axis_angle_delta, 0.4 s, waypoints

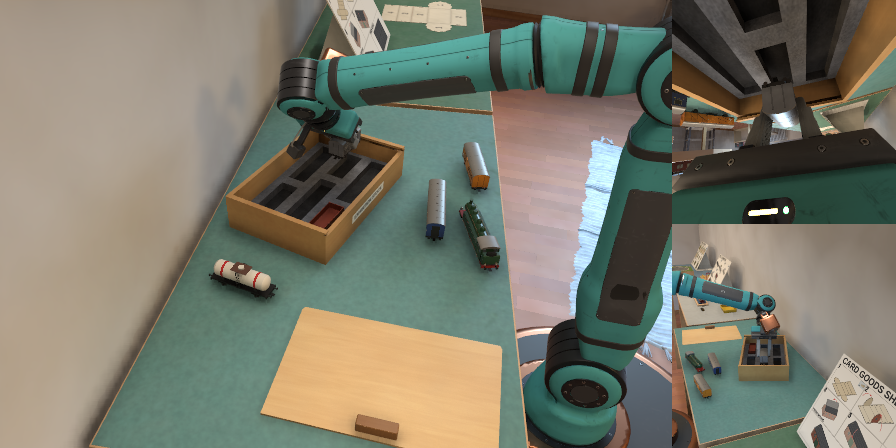R 583 -220 92, -20 -62 -76, 95 -31 0, 33. Camera 409 764 684, 15 -76 -63, -98 -20 1

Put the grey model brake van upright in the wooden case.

position: 0.0 0.1 -4.4; rotation: -0.64 -0.07 -0.77 0.1; gripper: 2.3
